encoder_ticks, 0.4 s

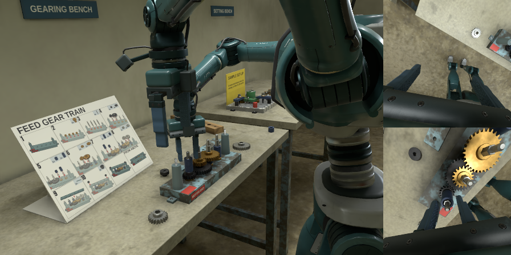R joints 92 23 -107 101 -91 74 -47, 423 -57 111, 0 0 -100, -83 -56 0, 39. L joints -14 129 27 129 -55 73 -132, 324 261 307, 0 0 -100, 0 -100 0, 110. Torso joints 484. Base. Camera 97 792 492, 32 -90 -30, -94 -32 -6
3092,2314,836,3197,1009,2892,1517,39,1887,3512,2353,3514,1422,2884,542,110,484,0,0,2048

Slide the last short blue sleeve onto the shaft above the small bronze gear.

3190,2347,882,3239,1107,2960,1507,43,1891,3513,2355,3512,1427,2889,541,110,481,0,0,2048
